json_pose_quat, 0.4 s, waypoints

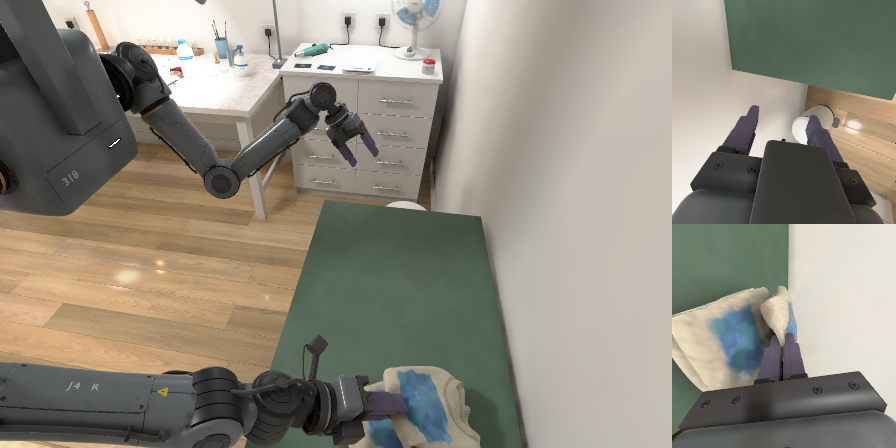R 754 -303 125, 81 33 -48, 45 18 87, 7. L 616 358 159, 58 -7 -81, -80 11 -59, 69. Base. Camera 708 -520 715, -14 71 -69, 98 19 -1
{"right": {"position": [0.754, -0.303, 0.125], "rotation": [0.285, 0.481, 0.714, 0.420], "gripper": 0.007}, "left": {"position": [0.616, 0.358, 0.159], "rotation": [0.205, -0.628, 0.715, -0.231], "gripper": 0.069}, "base": [0.000, 0.000, 0.000]}

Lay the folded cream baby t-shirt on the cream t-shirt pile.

{"right": {"position": [0.739, -0.310, 0.107], "rotation": [0.285, 0.480, 0.713, 0.423], "gripper": 0.006}, "left": {"rotation": [0.204, -0.628, 0.715, -0.229]}}
